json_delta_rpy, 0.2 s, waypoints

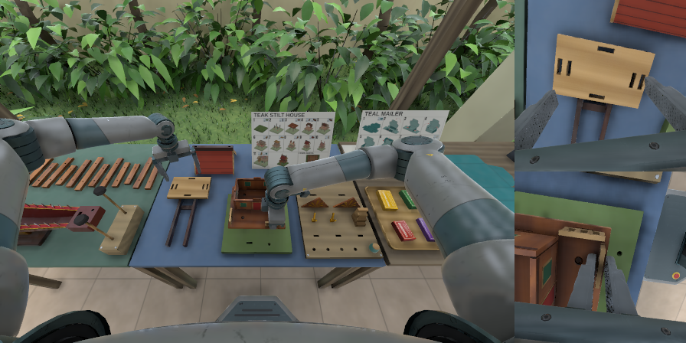R 432 -58 888, 0 0 -100, -100 1 0, 14. L 660 331 901, 0 0 -100, 33 -94 0, 128. Base. Head 0 50. Camera 133 1 1550, 64 0 -77, 0 -100 0

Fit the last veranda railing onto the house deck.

{"right": {"position": {"x": 0.2, "y": -0.3, "z": 11.1}, "rotation": {"roll": -0.2, "pitch": 0.0, "yaw": 0.0}, "grip": 0.21}, "left": {"position": {"x": 0.3, "y": -0.2, "z": -8.5}, "rotation": {"roll": -0.1, "pitch": 0.1, "yaw": -9.0}}}
